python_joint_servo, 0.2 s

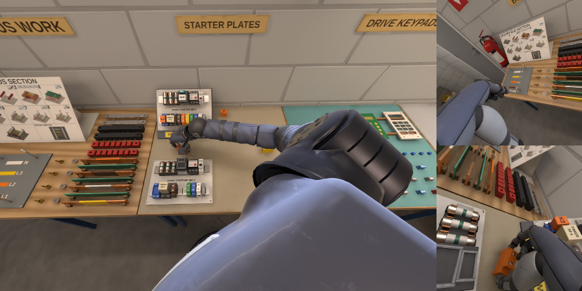R joints 18 38 -39 92 33 -47 13, 525 -220 34, 0 -1 -100, 93 37 0, 32, tips 15 15 124, 15 79 126, 7 44 74, -10 40 66, -21 39 60. L joints 43 60 -11 118 62 -101 30, 494 359 431, 0 0 -100, -100 0 0, 96, tips 15 12 123, 21 -106 124, 4 -106 125, -13 -107 122, -28 -104 102. Torso joints 910. Base. Head -44 57. Camera 100 -48 728, 39 -37 -84, -69 -72 0
right.servo_j([0.310, 0.669, -0.689, 1.598, 0.577, -0.820, 0.222])
right.gripper.move(0.032)
right.move_thumb(0.015, 0.015, 0.124)
right.move_index(0.015, 0.079, 0.126)
right.move_middle(0.007, 0.044, 0.074)
right.move_ring(-0.010, 0.040, 0.066)
right.move_little(-0.021, 0.039, 0.060)
left.servo_j([0.755, 1.048, -0.184, 2.055, 1.081, -1.759, 0.516])
left.gripper.move(0.096)
left.move_thumb(0.015, 0.012, 0.123)
left.move_index(0.021, -0.106, 0.124)
left.move_middle(0.004, -0.106, 0.125)
left.move_ring(-0.013, -0.107, 0.122)
left.move_little(-0.028, -0.104, 0.102)
torso.move(0.910)
base.move(0.000, 0.000, 0.000)
head.move(-0.768, 1.003)

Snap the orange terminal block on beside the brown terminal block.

right.gripper.move(0.015)
right.move_thumb(0.016, 0.033, 0.121)
right.move_index(0.017, 0.061, 0.123)
right.move_middle(0.007, 0.044, 0.071)
right.move_ring(-0.010, 0.040, 0.063)
right.move_little(-0.021, 0.039, 0.057)
